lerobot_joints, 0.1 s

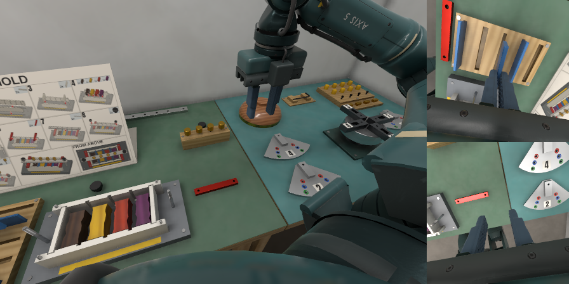R joints 100 74 -71 124 -71 112 -110, 328 -309 239, 0 -1 -100, -27 -96 1, 36. L joints 116 53 -123 100 -76 76 -61, 471 288 114, 0 -1 -100, 98 -20 1, 5. Torso joints 393. Base. Camera 99 -44 465, 61 -39 -69, -53 -85 0
{"right_j1.pos": 99.7, "right_j2.pos": 74.0, "right_j3.pos": -71.2, "right_j4.pos": 124.3, "right_j5.pos": -71.2, "right_j6.pos": 111.8, "right_j7.pos": -110.3, "right_grip.pos": 33, "left_j1.pos": 116.5, "left_j2.pos": 52.6, "left_j3.pos": -123.0, "left_j4.pos": 99.6, "left_j5.pos": -76.0, "left_j6.pos": 76.1, "left_j7.pos": -60.9, "left_grip.pos": 4, "t1.pos": 393.0, "forward.pos": 0.0, "left.pos": 0.0, "turn_left.pos": 0.0}

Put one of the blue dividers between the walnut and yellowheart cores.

{"right_j1.pos": 99.6, "right_j2.pos": 74.0, "right_j3.pos": -71.3, "right_j4.pos": 124.3, "right_j5.pos": -71.3, "right_j6.pos": 111.8, "right_j7.pos": -110.3, "right_grip.pos": 33, "left_j1.pos": 120.9, "left_j2.pos": 50.3, "left_j3.pos": -121.2, "left_j4.pos": 103.2, "left_j5.pos": -72.6, "left_j6.pos": 79.4, "left_j7.pos": -41.3, "left_grip.pos": 0, "t1.pos": 392.9, "forward.pos": -0.1, "left.pos": 0.2, "turn_left.pos": 0.0}
